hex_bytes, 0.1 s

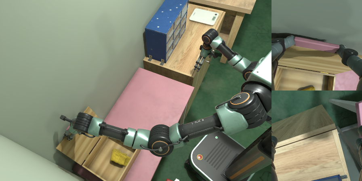R 339 1116 911, 0 100 0, -72 0 -70, 126, tips 0 -75 146, 12 74 147, -12 74 147. L -420 923 408, -54 78 31, 40 -9 91, 75, tips 0 41 145, 12 -41 148, -12 -63 148. Base. Camera 1246, -9 84 54, 99 11 0

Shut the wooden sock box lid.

8008008008008008000008008008008008008008008008008008008008008008008688007D47F78008008008007EC800800800800
